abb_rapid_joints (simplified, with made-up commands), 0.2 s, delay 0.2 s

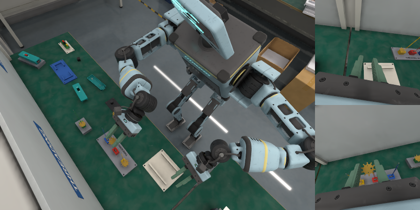R joints 116 4 -75 80 30 -85 -110, 691 32 980, 81 -1 -58, -1 -100 0, 35. L joints 146 71 -121 124 41 -43 -113, 586 310 922, 80 -16 -57, -20 -98 0, 24. Torso joints 330. Base. Camera 768 334 1702, -38 -37 -85, -75 66 6
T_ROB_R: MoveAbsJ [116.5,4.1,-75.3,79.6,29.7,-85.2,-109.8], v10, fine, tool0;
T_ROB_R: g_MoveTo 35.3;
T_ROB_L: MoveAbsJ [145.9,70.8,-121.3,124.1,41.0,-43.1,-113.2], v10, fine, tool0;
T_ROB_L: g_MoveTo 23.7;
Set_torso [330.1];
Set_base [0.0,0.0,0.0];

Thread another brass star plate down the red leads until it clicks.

T_ROB_R: MoveAbsJ [115.3,4.4,-76.0,79.8,28.7,-84.3,-109.2], v50, fine, tool0;
T_ROB_R: g_MoveTo 0.0;
